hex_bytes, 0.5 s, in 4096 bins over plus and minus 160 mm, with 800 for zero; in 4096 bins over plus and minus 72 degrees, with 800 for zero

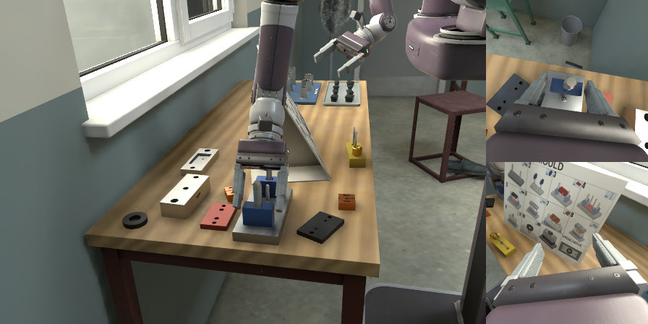R 248 271 1281, -81 44 -40, -55 -30 78, 94. L 6 405 698, -15 76 -63, -97 0 24, 72. Base. Camera 471, -2 41 91, 100 6 0

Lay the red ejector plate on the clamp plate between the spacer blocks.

8008008008008008000009E381F5AD8007E97FA3C5800800800
